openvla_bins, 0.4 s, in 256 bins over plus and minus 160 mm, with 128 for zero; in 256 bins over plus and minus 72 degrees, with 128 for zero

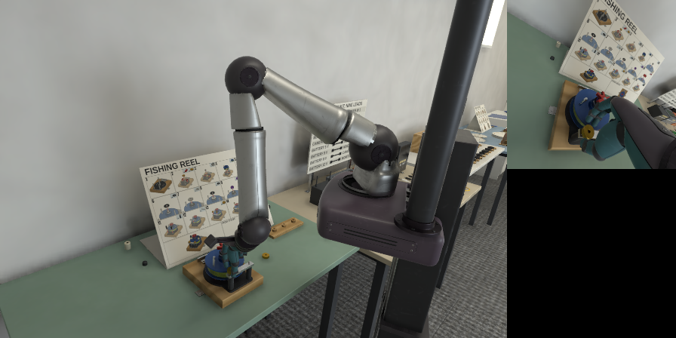R -65 289 992, -7 92 40, -35 -39 85, 30, tips 16 24 125, 24 69 126, 7 69 125, -10 41 61, -22 40 54. Base. Camera 732, 6 -93 -35

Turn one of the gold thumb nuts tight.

128 128 128 132 60 102 80 128 128 128 128 128 128 128 128 128 128 127 132 129 127 132 128 128 128
